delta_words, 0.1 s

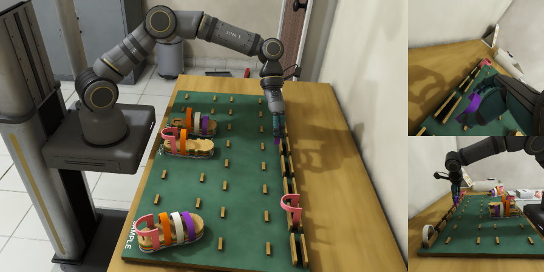R 220 551 760, 14 99 -2, -10 -1 -99, 52, tips 13 7 104, 17 71 105, 4 72 105. Base. Camera 650, 1 61 79, 100 -1 0

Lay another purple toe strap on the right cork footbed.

R left 69 up 6 near 6 tipaway 0 close 2t500501500i500499500m500499500 B500500500
